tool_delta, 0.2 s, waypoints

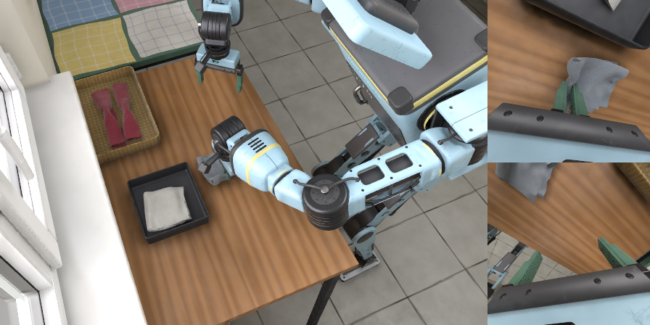R -68 991 959, 1 100 0, -95 1 30, 108. L -42 1116 726, -4 100 8, -49 -9 87, 9. Base. Camera 1148, 0 83 56, 100 0 0

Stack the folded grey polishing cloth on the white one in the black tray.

R500500500 L501511472496500499496 B500500500
